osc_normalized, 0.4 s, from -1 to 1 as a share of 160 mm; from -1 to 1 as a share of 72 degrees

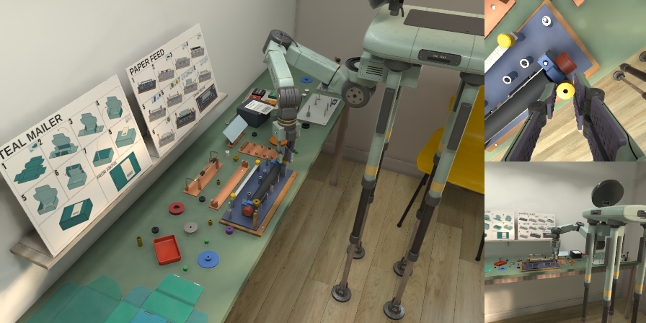R 396 335 888, 0 0 -100, -66 -75 0, 22. Base. Camera -6 1540 1826, 34 -72 -61, -90 -43 0

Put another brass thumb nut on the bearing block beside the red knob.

[-0.004, -0.001, -0.007, 0.000, 0.001, 0.090, 0.46, 0.000, 0.000, 0.000]
